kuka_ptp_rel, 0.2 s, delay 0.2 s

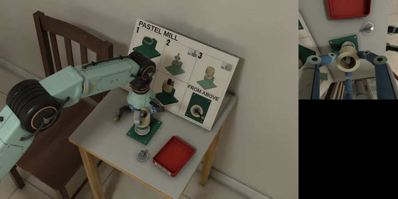R joints 1 38 62 0 68 -155, 608 -7 110, 0 -1 -100, -90 43 0, 48, tips 0 -33 146, 28 17 146, -27 16 146. Torso joints 155. Base. Camera 136 -567 1128, 42 46 -79, 74 -67 0

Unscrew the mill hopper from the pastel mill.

PTP_REL {A1 -0.03, A2 -0.02, A3 0.00, A4 -0.05, A5 0.05, A6 -0.22}
GRIP(36.2)
SET_thumb({thumb_x 0.0, thumb_y -23.4, thumb_z 9.2})
SET_index({index_x 25.6, index_y 18.6, index_z 14.6})
SET_middle({middle_x -26.3, middle_y 15.9, middle_z 15.2})
